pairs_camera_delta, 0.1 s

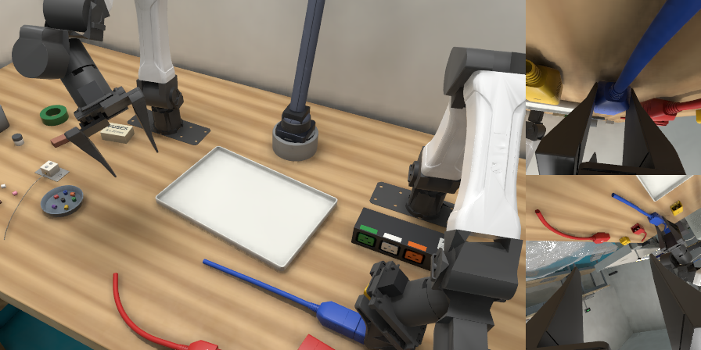R -212 -27 778, 53 85 1, 83 -52 20, 75. L 168 238 708, -58 36 73, -48 58 -66, 33. Camera 666, -1 -74 -67

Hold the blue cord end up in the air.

R: position x=+14 y=+4 z=-12 rotation rx=-0.5 ry=-3.5 rz=-1.5 | L: position x=+0 y=-9 z=-9 rotation rx=+0.6 ry=+0.1 rz=-0.1 grip=-10
